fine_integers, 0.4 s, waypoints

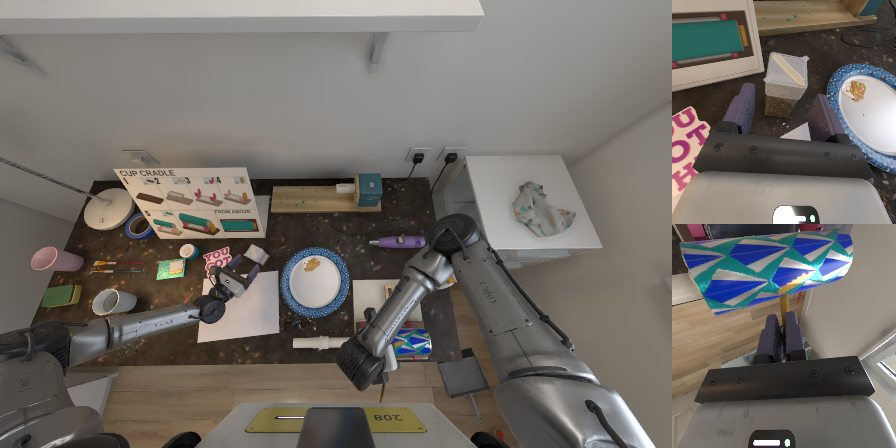R 103 -131 185, -9 -49 -87, 23 -86 46, 9. L 368 309 84, 84 -44 -33, -46 -89 0, 66. Base. Head 0 69. Camera 216 0 864, 36 0 -93, 0 -100 0
10322,-13113,18453,26238,2710,-2035,876,36828,30942,8389,22891,-5592,16268,6588,0,0,0,2,11991

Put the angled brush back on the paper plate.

12382,-11802,19917,26865,4092,-1222,34,36802,30978,8373,22919,-5559,16259,6589,1,-21,2,-99,11984
